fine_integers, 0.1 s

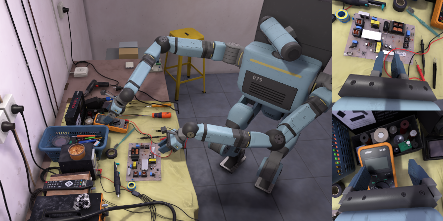R 753 -625 78, 40 -49 -78, -79 -61 -2, 94. L 754 -242 77, 49 -56 -67, -75 -66 0, 22. Camera 1472 334 1065, -61 -47 -63, -63 78 2
75275,-62455,7827,24407,-12096,8828,9385,75368,-24181,7650,23676,-10704,10579,2220

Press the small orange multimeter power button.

75337,-62536,7228,24412,-12094,8821,9400,75375,-24176,7646,23674,-10703,10578,2220
